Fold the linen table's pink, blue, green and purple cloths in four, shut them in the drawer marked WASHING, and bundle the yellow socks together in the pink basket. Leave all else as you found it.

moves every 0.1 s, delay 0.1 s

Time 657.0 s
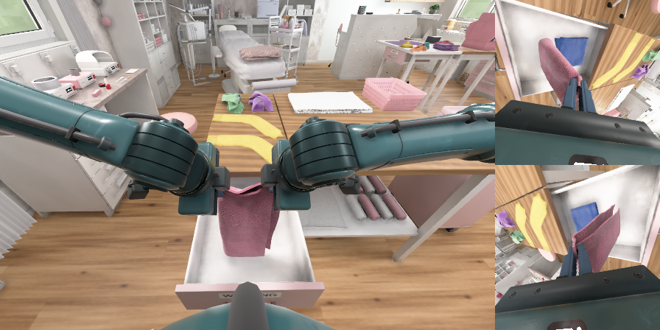C539 R514580336488582555501556417006e596534305 L485580335512582555499444583007e408513299 E500540

R504568593 L500568594e526547526
R504558564 L500558565e525541520
R503540538 L500539538e516529511
R501519517502500500500 L500519517e509513505
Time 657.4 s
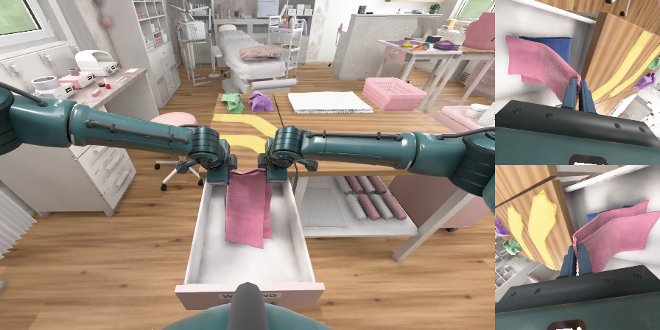C539 R514605369487583554500555416006e588546307 L484605368511583554500445584007e418529307 E500540

R500506505 Le502504501
L500500501
hold
hold
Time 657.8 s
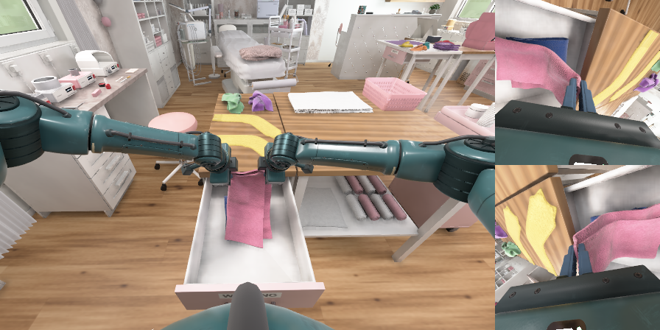C539 R514608372487582556500556417006e587547307 L484608371512583555500445583007e419530307 E500540

hold
hold
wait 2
R500500503 L500500502
R500500506 L500500504501500499500
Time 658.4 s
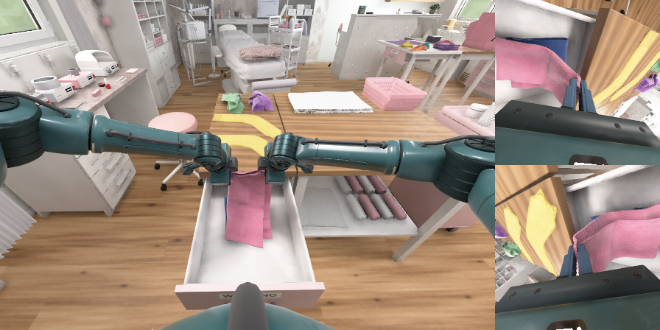C539 R514608372487582556500556417006e587547307 L484608371512583555500444583007e419530307 E500540

R499501509501500500500 L500501506
R499501510 L499501508502500500500
R500501511502500500500 L500501509502500500500
R500502512 L500502509502500500500
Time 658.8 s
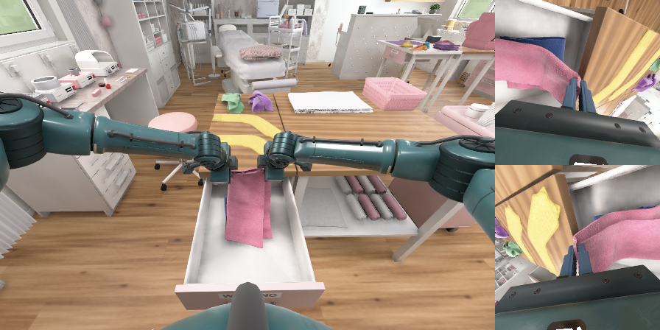C539 R514608376487581557500557418006e585548308 L484608374512581557499443582007e419531308 E500540

R500503512 L500502509
R500503511501500500500 L500503509501500500500
R500505510 L500505509
R500506509 L500506508
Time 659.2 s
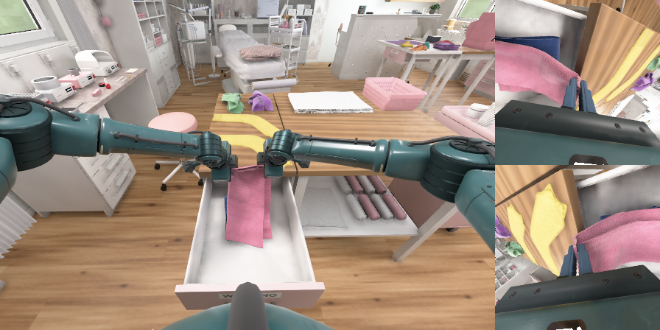C539 R514609381487580558500559419006e582549309 L484609377512580558499441581007e421533308 E500540

R500506507 L500506506
R501504504 L500504504
R501502502 L500502502
hold
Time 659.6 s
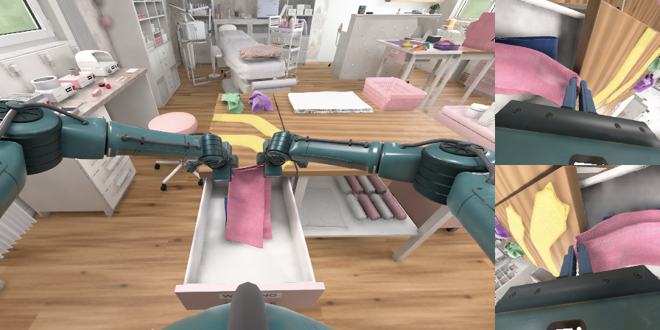C539 R514611383487580558500559419006e581550309 L484611380512580558499441581007e422535309 E500540

hold
hold
R500502496 L500502498
R500504492 L500504495
R500506488499500499500 L499506491499499500500
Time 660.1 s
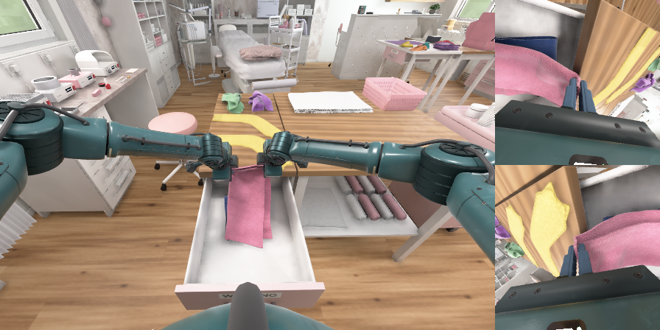C539 R514612383487580558500559419006e582550309 L484612379512580558500441581007e422535309 E500540

R500508485e504498499 L499508489
R499509484499500500500e505500498 L500509488499500501500
R499509484499500500500 L500509488
R500509484498499500500 L500509488499500500500
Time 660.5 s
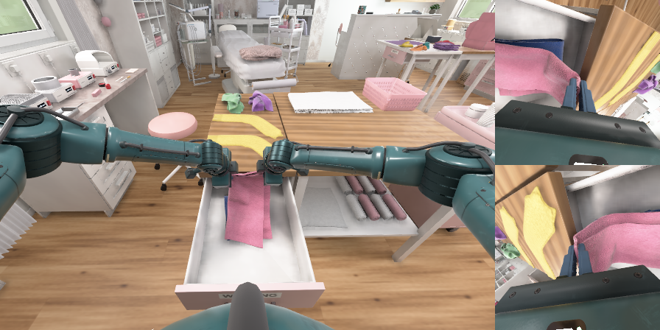C539 R514615376488581557500558418006e584551308 L484616375512581558499442582007e421537308 E500540

R500509484 L500509487
R500509484499500500500 L500509487499500500500
R500510484 L500509487
R500510485499500500500 L499510487498500500500e498501500
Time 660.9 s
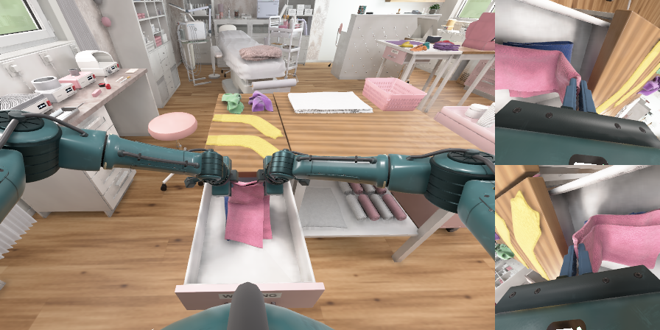C539 R514619369488582556501556417006e586554307 L484619369512582557499443582007e419539308 E500540

R500509485498500500500 L500510486
R500509484 L501509486499500500500
R500510484499500500500 L500510486
R499511485499500500500 L500510487499500500500
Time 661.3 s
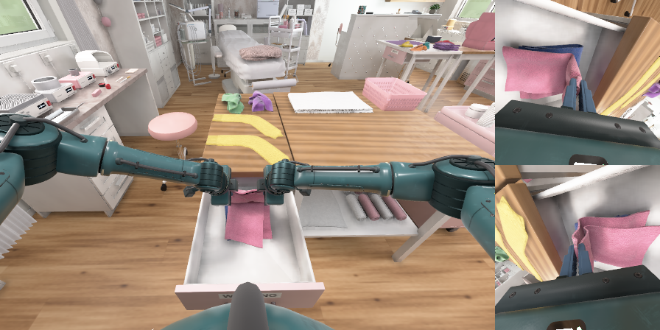C539 R514623363488583554501555416006e588556305 L484624363512583555499444583007e418540308 E500540

R500511486499500500500 L500511487498500500500
R500511485498500500500 L499512487
R500512485 L500511487499500500500
R500512486499500500500 L500512487499500500500
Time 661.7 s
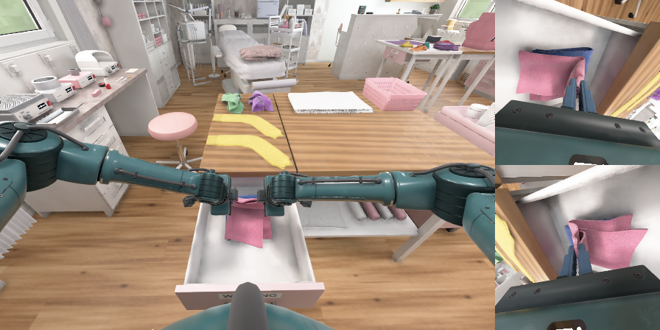C539 R514628356488584553501553415006e589559304 L484628358512583554499446584007e418543307 E500540

R501512486499500500500 L501512488498500500500
R501512487498500500500e501502499 L501512488
R501512488e501502499 L501512488499500500500
R500510490e501505498 L500510490499500500500
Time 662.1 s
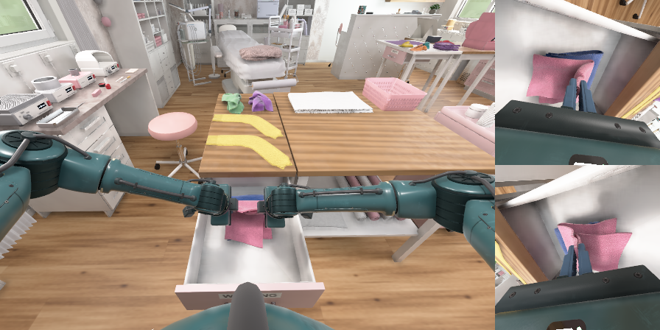C539 R515633351488585551501552414006e590560303 L485633352512584552499448585007e417547307 E500540

R500507492 L500507494
L500504497
R501501499
hold
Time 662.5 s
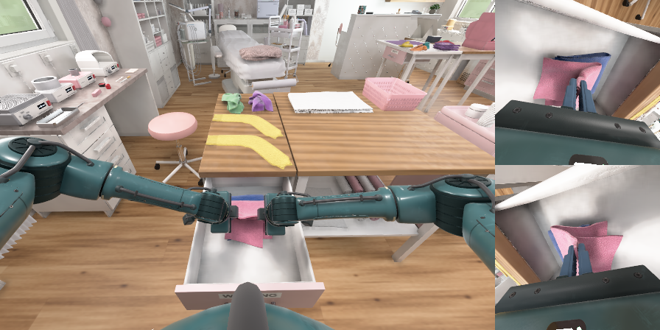C539 R515636348488585551501552414006e590562303 L485636350512585552499448585007e417548307 E500540

hold
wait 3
R500502499 L500501498
R499504497 L500503496
R499507494 L500506493
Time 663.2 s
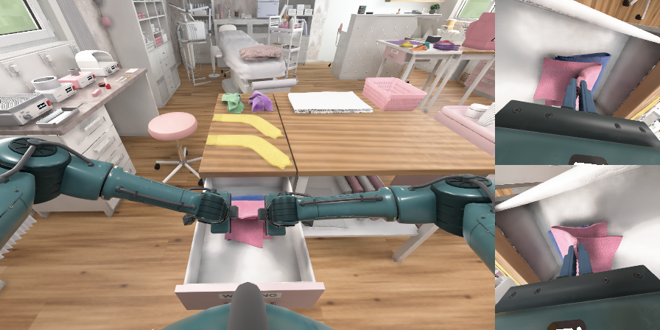C539 R515636348488585551501552414006e590562302 L485636350512585552499448585007e417549307 E500540

R499508492 L500508492
R499509492 L500508491499500501500e502504500
R499508492499499500500 L499508492e504502501
R500507494 L500506494
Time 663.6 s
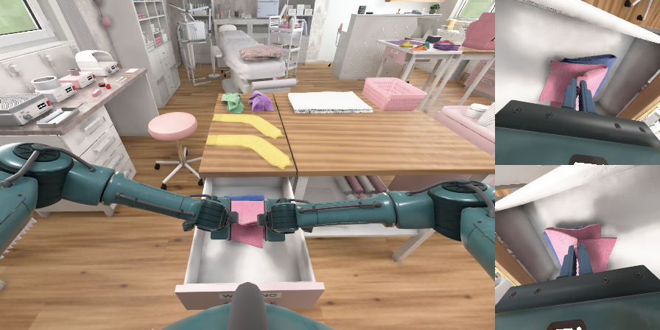C539 R515640345488585551501551414006e590565302 L485639346511585551500449586007e418550307 E500540

R500505496 L500504495
L500502497
hold
hold
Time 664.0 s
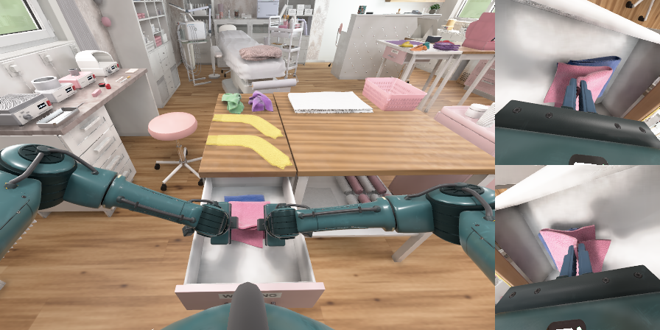C539 R515641343487585550501551414006e590566301 L485641345511585551500449586007e418551306 E500540

hold
R500500500500500500522 L500500500500500500521
hold
hold
hold
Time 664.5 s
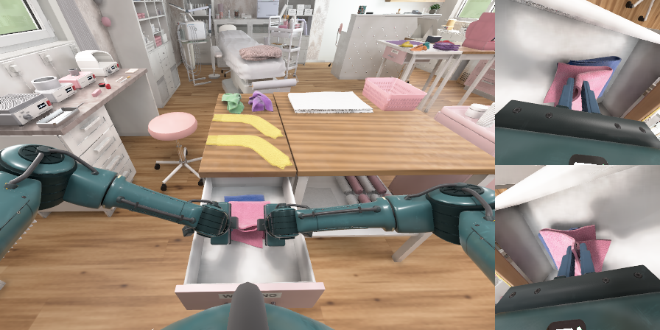C539 R515641343487585550501551414020e590566301 L485641345511585551500449586025e418551306 E500540

hold
hold
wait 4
R500498496 L500498497
R500495492 L499495492
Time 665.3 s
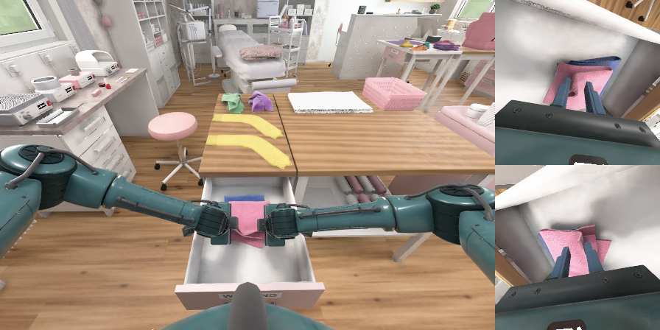C539 R515641343487585550501551414028e590566301 L485641344511585551500449586028e418551306 E500540

R501492488 L498492488
R502491486 L498490486
R502489486 L498489486
R502487488 L497487488
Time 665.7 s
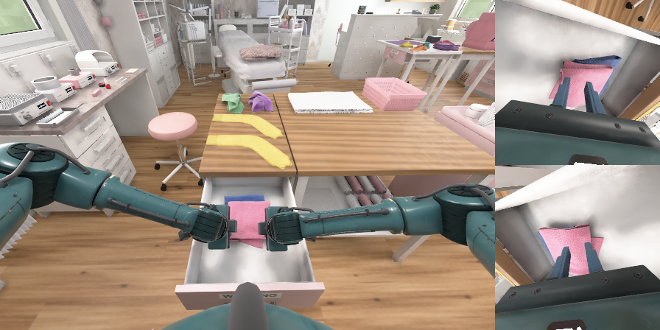C539 R515637337487585550501551414028e593565300 L484637338512585551500449586028e415549306 E500540

R504485490 L496485490
R505484491 L495484491
R505483492 L494484492
R505484493 L494484493
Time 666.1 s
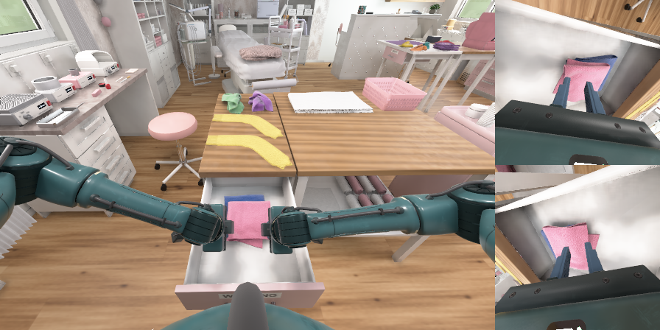C539 R517630333487585550501551414028e596562299 L482630334512585551499449586028e411545304 E500540

R506483495e508488499 L493483495e492486497
R507483496e508487499 L493483496e492485497
R507483497 L493483497e491487496
R507484498 L493484498e490488496
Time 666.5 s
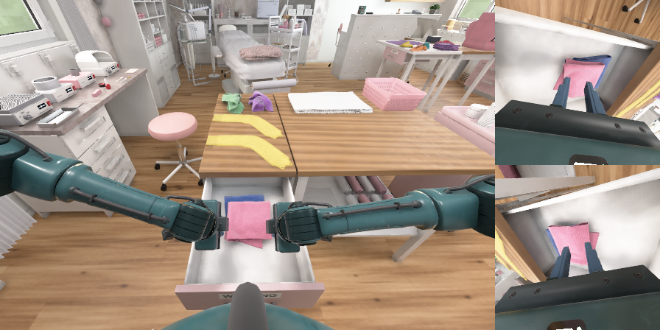C539 R520623331487585550501551414028e600557299 L479623332511585551499449586028e407540303 E500540

R506486499500501500500 L494487499
R504491499 L496491500
R502496500 L498496500
hold
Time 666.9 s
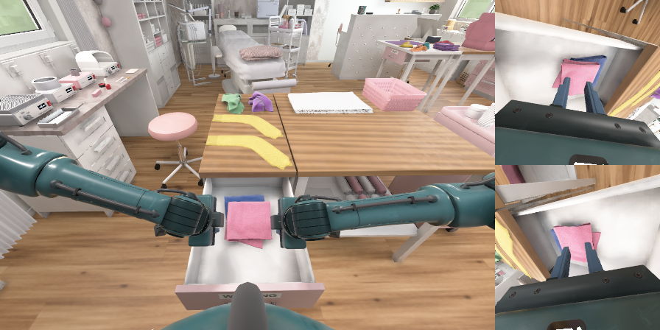C539 R522619331488585551501551414028e602555298 L477619332511585551499449586028e405537301 E500540

hold
hold
R503493499500499501500 L497493499
R506485498501499501500 L495484498501501499500
R510476498 L492476497
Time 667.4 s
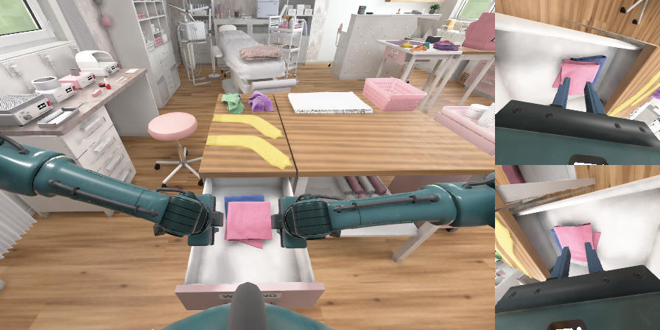C539 R523617330487585551501551414028e604553297 L477617332512585551499449586028e403535300 E500540

R511471497501499502500 L490471496501501498500
R513468497501499502500 L489469495501501498500e482481484
R513468497501499502500 L489469495502502499500e482480483
R513468497501499502500 L489469495502502499500e484481482
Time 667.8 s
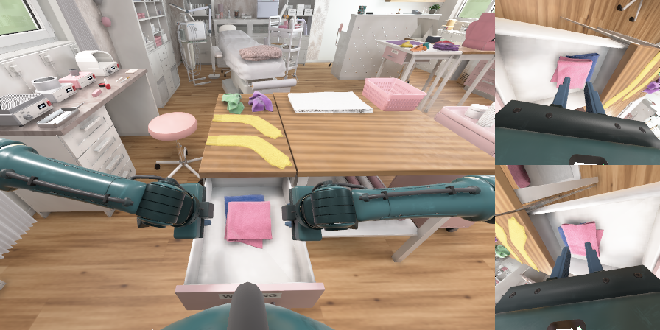C539 R528604329484584552501553415028e612546292 L472604330515584552499447585028e395527293 E500540

R512469497501499502500 L490469496501501498500
R512469497501499501500 L490469496501501498500
R513468497502499501500 L489469496501501498500
R513468496501499502500 L489469495501501499500
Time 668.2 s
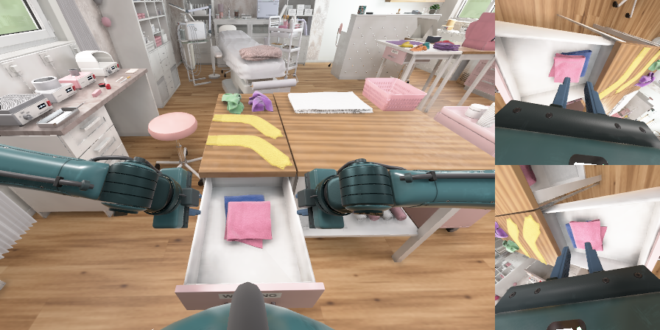C539 R533591328481583553501554416028e619539285 L468591328518582554500445584028e387521284 E500540

R512470497501499502500 L490470495501501499500
R510476498 L492475497501501499500
R507483499501500501500 L494483498501501499500
R503491500 L497492499
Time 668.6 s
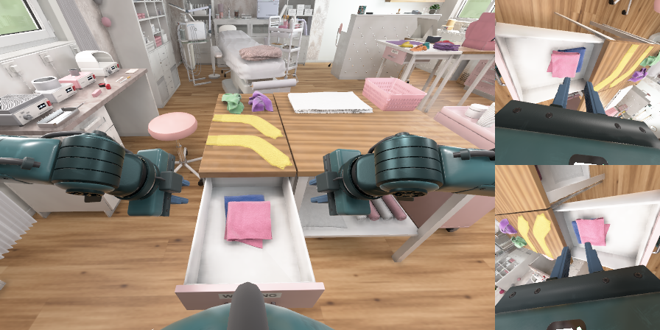C539 R538580327479581554501556417028e623535279 L464579326520581555500444583028e382518276 E500540

R501497500
hold
hold
hold
B500498500
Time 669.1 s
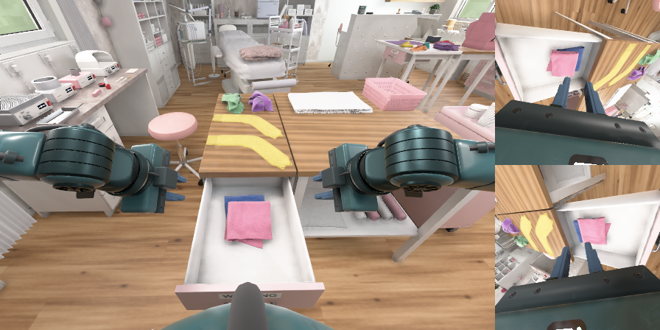C539 R539578326479581555501556417028e624535278 L464578326521581555500444583028e382518275 E500540

B500496500
B500493500
B501491500
B501488500
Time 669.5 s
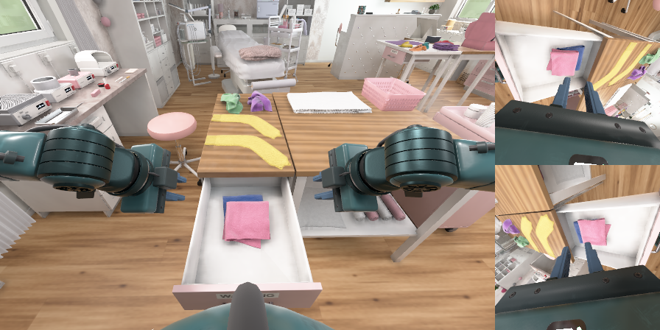C539 R539578326479581555501556417028e624535278 L464578326521581555500444583028e382518276 E500540

B501485500
B501482500
B501480500
B501478500
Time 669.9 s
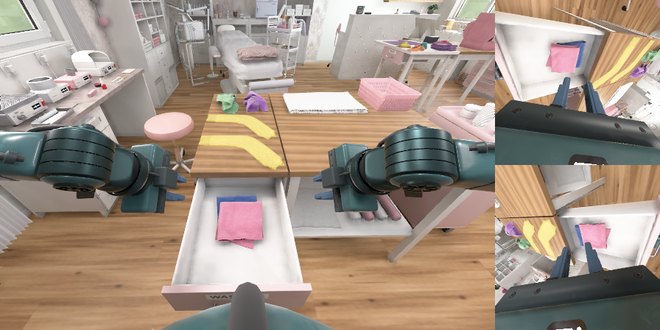C539 R539578326479581555501556417028e624535278 L464578326521581555500444583028e382518275 E500540

B501476500
B501474500
B501471500
B501469499
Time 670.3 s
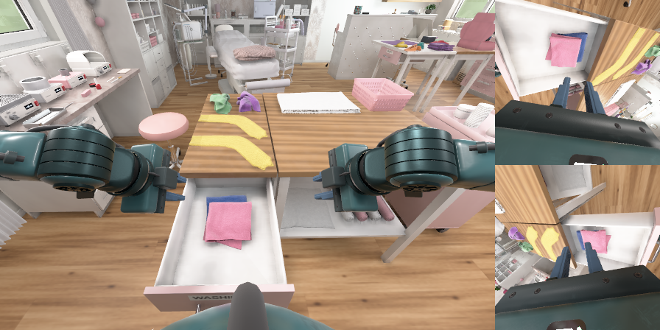C539 R539578326479581555501556417028e624535278 L464578326521581555500444583028e382518275 E500540

B502467499
B502466500
B502465500
B501464500
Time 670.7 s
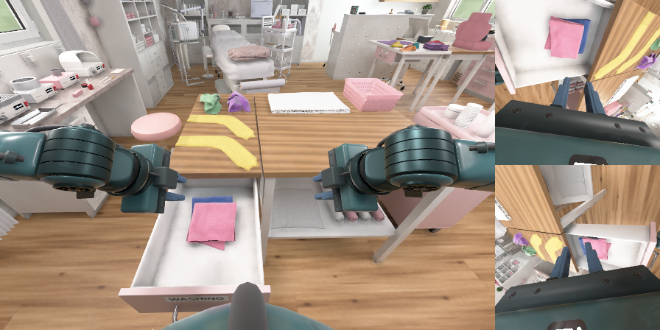C539 R539578326479581555501556417028e624535278 L464578326521581555500444583028e382518275 E500540

B502462500
B502461500
B502460500
B502460500
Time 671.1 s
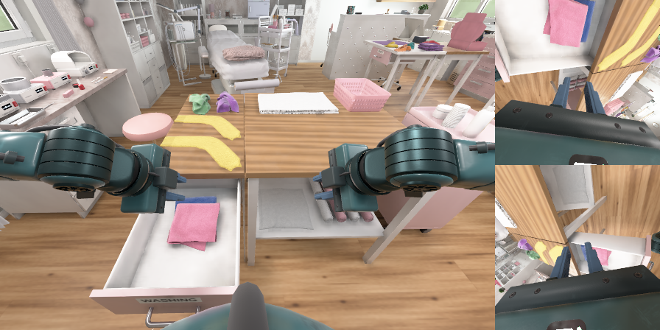C539 R539578326479581555501556417028e624535278 L464578326521581555500444583028e382518275 E500540

B502460500
B502459500
B502459499
B502460499
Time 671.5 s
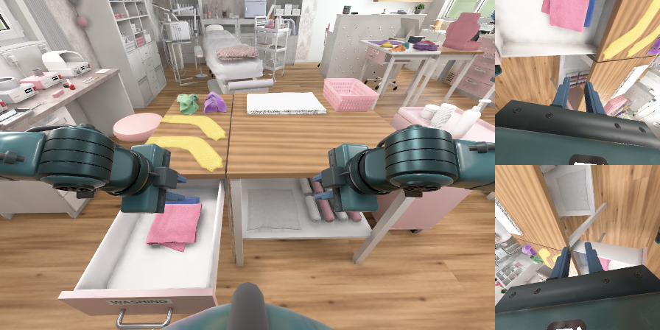C539 R539578326479581555501556417028e624535278 L464578326521581555500444583028e382518276 E500540

B502460500
B502461500
B501461500
B501462500
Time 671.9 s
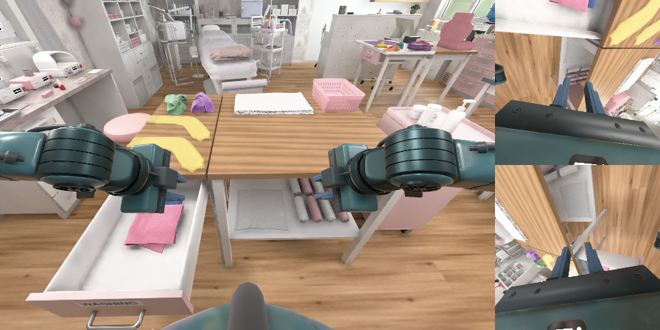C539 R539578326479581555501556417028e624535278 L464578326521581555500444583028e382518275 E500540

B502463500
B502465500
B502467500
B501468500
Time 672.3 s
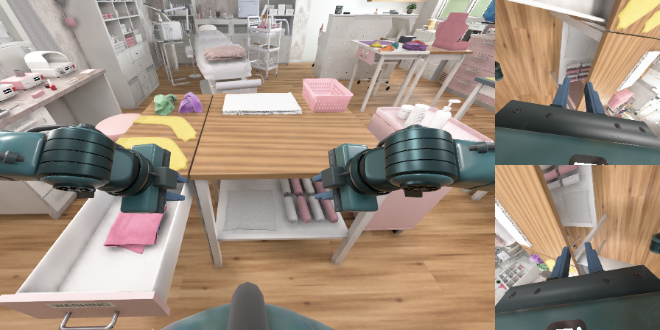C539 R539578326479581555501556417028e624535278 L464578326521581555500444583028e382518275 E500540

B501470500
B501472500
B502474499
B502476499
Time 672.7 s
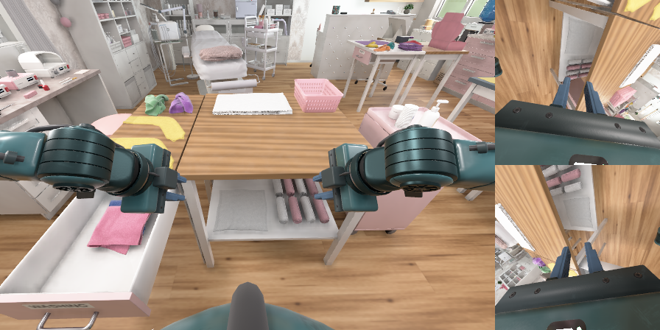C539 R539578326479581555501556417028e624535278 L464578326521581555500444583028e382518276 E500540

B501478500
B500480500
B501483500
B501486500
